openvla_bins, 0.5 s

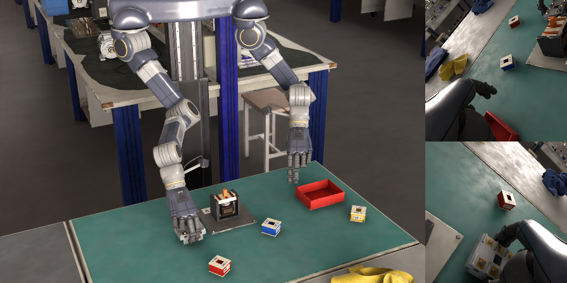R -67 265 1637, 3 90 44, 39 40 -83, 48, tips 15 12 124, 24 76 125, 6 76 125, -10 43 56, -22 42 51. L 253 92 1780, 4 90 44, 13 -44 89, 96, tips 15 12 123, 24 -105 124, 6 -106 125, -10 -40 66, -22 -39 60. Base. Camera 975, -3 -90 -44

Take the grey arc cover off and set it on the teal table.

128 128 128 128 128 128 168 128 123 128 128 135 128 128 136 128 128 126 132 128 126 131 128 128 128 128 128 128 255 128 128 128 128 128 128 128 128 128 128 128 128 128 128 128 128 128 128
